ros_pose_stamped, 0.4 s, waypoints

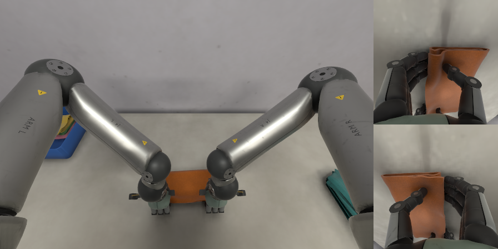R 325 -100 22, 16 0 -99, -99 -3 -16, 35, tips 0 -27 145, 23 25 147, 0 26 146, -23 26 147. L 320 95 22, 16 1 -99, 99 4 16, 30, tips 0 23 143, 23 -24 146, 0 -25 145, -23 -24 146. Base. Head 0 48. Camera 134 0 670, 67 0 -74, 0 -100 0
right_pose: {position: {x: 0.3249, y: -0.0998, z: 0.0217}, orientation: {x: -0.717, y: 0.693, z: -0.056, w: 0.057}}
right_gripper: {position: 0.0349}
right_thumb: {thumb_x: 0.0000, thumb_y: -0.0266, thumb_z: 0.1445}
right_index: {index_x: 0.0230, index_y: 0.0253, index_z: 0.1467}
right_middle: {middle_x: 0.0000, middle_y: 0.0260, middle_z: 0.1464}
right_ring: {ring_x: -0.0230, ring_y: 0.0256, ring_z: 0.1467}
left_pose: {position: {x: 0.3203, y: 0.0945, z: 0.0222}, orientation: {x: 0.692, y: 0.718, z: 0.060, w: 0.053}}
left_gripper: {position: 0.0304}
left_thumb: {thumb_x: 0.0000, thumb_y: 0.0230, thumb_z: 0.1431}
left_index: {index_x: 0.0230, index_y: -0.0242, index_z: 0.1458}
left_middle: {middle_x: 0.0000, middle_y: -0.0251, middle_z: 0.1455}
left_ring: {ring_x: -0.0230, ring_y: -0.0240, ring_z: 0.1459}
base: {forward: 0.0000, left: 0.0000, turn_left: 0.000}
head: {pan: -0.002, tilt: 0.837}

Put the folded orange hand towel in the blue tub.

right_pose: {position: {x: 0.3292, y: -0.1000, z: 0.0219}, orientation: {x: -0.716, y: 0.692, z: -0.066, w: 0.067}}
right_gripper: {position: 0.0261}
right_thumb: {thumb_x: 0.0000, thumb_y: -0.0236, thumb_z: 0.1444}
right_index: {index_x: 0.0230, index_y: 0.0216, index_z: 0.1467}
right_middle: {middle_x: 0.0000, middle_y: 0.0223, middle_z: 0.1465}
right_ring: {ring_x: -0.0230, ring_y: 0.0219, ring_z: 0.1467}
left_pose: {position: {x: 0.3232, y: 0.0944, z: 0.0222}, orientation: {x: 0.691, y: 0.717, z: 0.070, w: 0.064}}
left_gripper: {position: 0.0130}
left_thumb: {thumb_x: 0.0000, thumb_y: 0.0125, thumb_z: 0.1407}
left_index: {index_x: 0.0230, index_y: -0.0169, index_z: 0.1449}
left_middle: {middle_x: 0.0000, middle_y: -0.0172, middle_z: 0.1448}
left_ring: {ring_x: -0.0230, ring_y: -0.0158, ring_z: 0.1443}
